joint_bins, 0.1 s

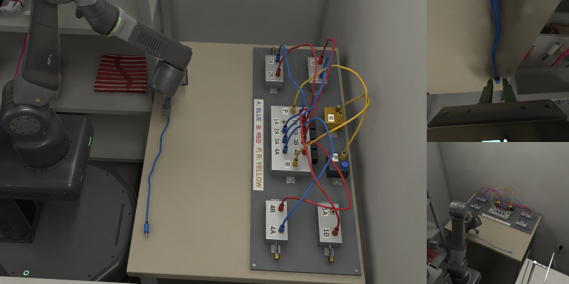R joints -13 31 103 56 57 59, 403 206 823, -9 70 -71, -99 -13 0, 21. Torso joints 329. Base. Camera 584 -811 1948, -3 57 -82, 100 5 0

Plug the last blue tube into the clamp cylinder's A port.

128 129 128 129 127 127 48 128 128 128 128
